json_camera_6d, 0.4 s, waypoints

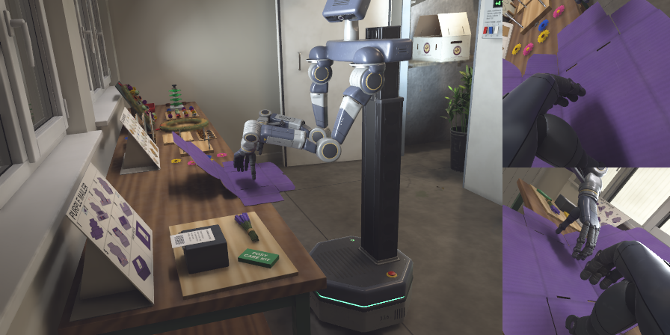R 35 -83 2005, -10 97 -24, -28 -25 -93, 49, tips 15 14 125, 21 77 126, 4 79 126, -12 78 122, -28 79 109. L -9 22 1785, 6 94 33, 34 29 -90, 96, tips 15 12 123, 21 -106 124, 4 -107 125, -13 -107 122, -28 -104 102. Base. Camera 1346, -7 -95 -30
{"right": {"position": [0.035, -0.083, 2.005], "rotation": [0.956, 0.026, -0.293, -0.277, -0.254, -0.927], "gripper": 0.049, "thumb": [0.015, 0.014, 0.125], "index": [0.021, 0.077, 0.126], "middle": [0.004, 0.079, 0.126], "ring": [-0.012, 0.078, 0.122], "little": [-0.028, 0.079, 0.109]}, "left": {"position": [-0.009, 0.022, 1.785], "rotation": [0.940, -0.163, 0.300, 0.336, 0.290, -0.896], "gripper": 0.096, "thumb": [0.015, 0.012, 0.123], "index": [0.021, -0.106, 0.124], "middle": [0.004, -0.107, 0.125], "ring": [-0.013, -0.107, 0.122], "little": [-0.028, -0.104, 0.102]}, "base": [0.000, 0.000, 0.000]}

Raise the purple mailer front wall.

{"right": {"position": [0.095, -0.066, 1.969], "rotation": [0.963, 0.017, -0.270, -0.245, -0.370, -0.896], "gripper": 0.045, "thumb": [0.015, 0.018, 0.125], "index": [0.021, 0.077, 0.126], "middle": [0.004, 0.077, 0.126], "ring": [-0.012, 0.077, 0.122], "little": [-0.027, 0.079, 0.109]}, "left": {"position": [-0.020, 0.058, 1.798], "rotation": [0.948, -0.156, 0.276, 0.310, 0.269, -0.912], "gripper": 0.096, "thumb": [0.016, 0.012, 0.123], "index": [0.021, -0.106, 0.124], "middle": [0.004, -0.107, 0.125], "ring": [-0.013, -0.106, 0.122], "little": [-0.028, -0.104, 0.102]}, "base": [0.000, 0.000, 0.000]}
